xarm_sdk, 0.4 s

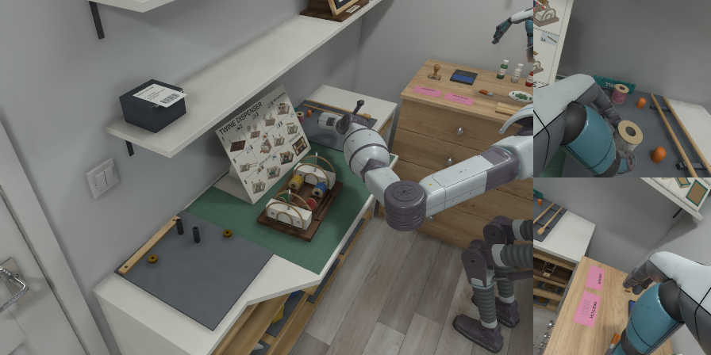R 433 -369 360, 0 0 -100, 100 0 0, 119, tips 21 -14 152, 30 130 154, 6 130 155. L 827 278 76, 31 -71 -63, -92 -39 -1, 21, tips 21 -30 153, 22 -87 155, 9 -55 78. Base. Camera -104 1552 1034, 57 -53 -63, -69 -72 -1
right.set_servo_cartesian([433.2, -368.9, 360.0, 179.9, -0.2, 90.0])
right.set_gripper_position(850)
right.move_thumb(21.3, -13.6, 151.9)
right.move_index(29.9, 129.6, 153.6)
right.move_middle(5.8, 130.3, 154.5)
left.set_servo_cartesian([827.0, 278.5, 76.1, -179.5, -50.8, -67.3])
left.set_gripper_position(151)
left.move_thumb(21.4, -29.6, 153.1)
left.move_index(22.3, -87.0, 154.6)
left.move_middle(8.8, -55.3, 78.4)
base.move(0.0, 0.0, 0.0)

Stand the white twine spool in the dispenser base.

right.set_servo_cartesian([432.7, -369.0, 360.3, 179.9, -0.2, 90.0])
right.move_thumb(21.2, -13.5, 151.9)
right.move_index(30.0, 129.5, 153.6)
left.set_servo_cartesian([763.2, 351.4, 125.0, -179.1, -33.5, -68.5])
left.set_gripper_position(41)
left.move_thumb(22.3, -38.9, 151.3)
left.move_index(23.4, -78.0, 153.4)
left.move_middle(8.8, -55.5, 78.0)
base.move(-0.1, 0.1, 0.0)
